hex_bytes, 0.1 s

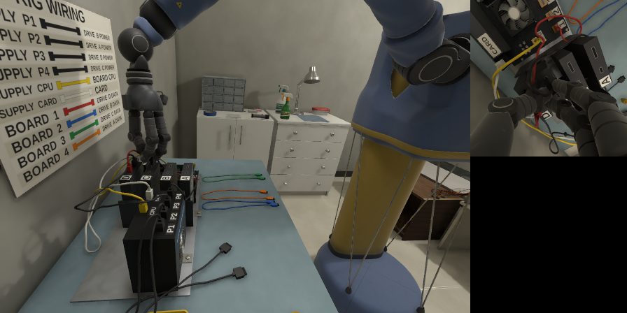R -219 241 521, 7 98 -16, 86 -14 -48, 0, tips 0 -6 176, 15 14 178, -15 3 178. Base. Camera 1231, 3 41 91, 100 -7 0

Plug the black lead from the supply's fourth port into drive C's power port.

7FC8048117F37F37E8FFF800800800800800800800800800800800800
